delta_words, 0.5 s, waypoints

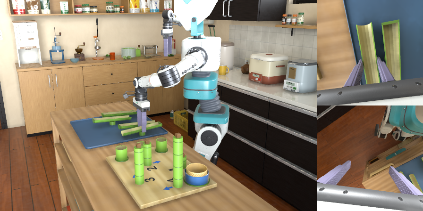R 61 282 2172, 0 100 0, -23 0 -97, 128. L -99 616 1596, 0 100 0, -44 0 90, 43. Base. Camera 656, 0 29 96, 100 1 0

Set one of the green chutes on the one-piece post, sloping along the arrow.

R away 1 L right 4 up 73 near 44 ccw 10 close 8 B500500500
